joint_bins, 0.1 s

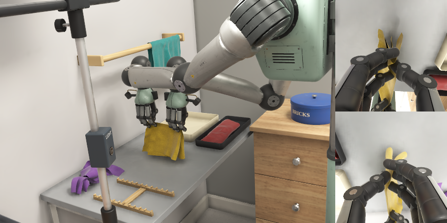R joints 16 -7 -31 101 3 -115 -60, 485 1 904, 6 1 -100, 0 100 1, 0, tips 0 -10 144, 23 -3 143, 0 8 147, -23 -1 146. L joints 51 -19 8 42 -73 -108 174, 624 -2 904, -5 -1 -100, 2 -100 1, 0, tips 0 7 144, 23 3 143, 0 -11 147, -23 1 145. Torso joints 802. Base. Camera -245 1092 1393, 55 -78 -31, -83 -55 -9

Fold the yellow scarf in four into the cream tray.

127 129 128 129 127 130 126 0 128 128 128 128 128 128 128 128 128 128 128 128 127 128 126 130 132 129 125 0 128 128 128 128 128 128 128 128 128 128 128 128 129 128 128 128
